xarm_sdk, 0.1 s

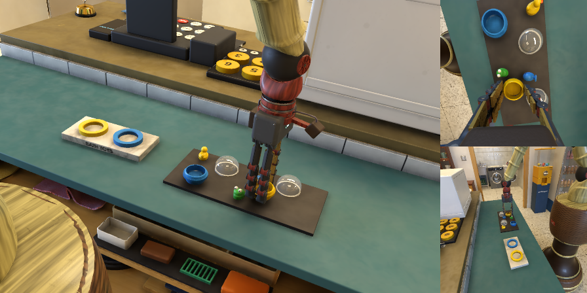R 551 -207 48, 0 0 -100, 99 -10 0, 52. Camera -111 -365 568, 78 31 -55, 42 -91 8
arm.set_servo_cartesian([551.4, -207.1, 47.7, -179.9, 0.0, 84.0])
arm.set_gripper_position(333)

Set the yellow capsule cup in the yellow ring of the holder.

arm.set_servo_cartesian([552.5, -202.2, 82.9, -180.4, 0.0, 84.0])
arm.set_gripper_position(309)
